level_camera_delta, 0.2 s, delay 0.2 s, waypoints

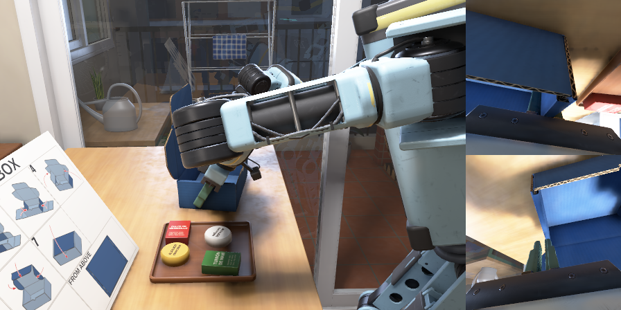R -47 392 1103, -49 86 11, -16 3 -99, 8. L -89 472 889, -50 86 7, -17 -1 -99, 9. Base. Camera 496, -1 37 93, 100 1 0

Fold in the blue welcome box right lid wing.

R496486555465495472492 L500515498499500502496 B500500500
